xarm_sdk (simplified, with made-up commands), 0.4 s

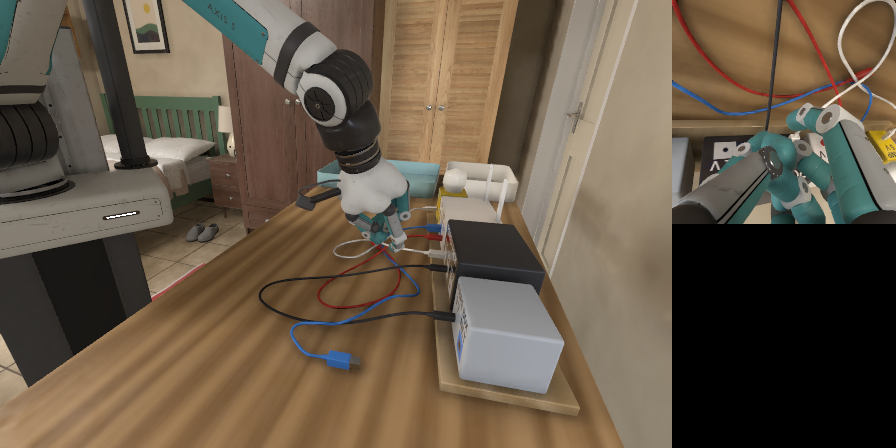R 486 486 928, -2 43 -90, -7 90 43, 25, tips 0 32 89, 17 -6 147, -3 -12 124, 9 -13 107, -17 -6 146. Base. Camera 833 140 1162, -75 52 -40, 57 82 1
arm.set_servo_cartesian([485.7, 486.2, 928.3, 154.5, 0.8, -176.2])
arm.set_gripper_position(132)
arm.move_thumb(0.0, 32.4, 88.6)
arm.move_index(17.2, -5.9, 146.6)
arm.move_middle(-3.1, -11.9, 123.8)
arm.move_ring(8.9, -13.5, 106.6)
arm.move_little(-17.2, -5.9, 146.2)
base.move(0.0, 0.0, 0.0)

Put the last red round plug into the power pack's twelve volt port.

arm.set_servo_cartesian([503.9, 479.2, 904.8, 156.6, 0.1, -162.2])
arm.set_gripper_position(169)
arm.move_thumb(0.0, 28.1, 99.7)
arm.move_index(17.5, -6.0, 146.6)
arm.move_middle(-12.8, -17.8, 108.2)
arm.move_ring(12.6, -17.0, 92.8)
arm.move_little(-17.1, -6.0, 146.2)
base.move(0.0, -0.1, 0.0)
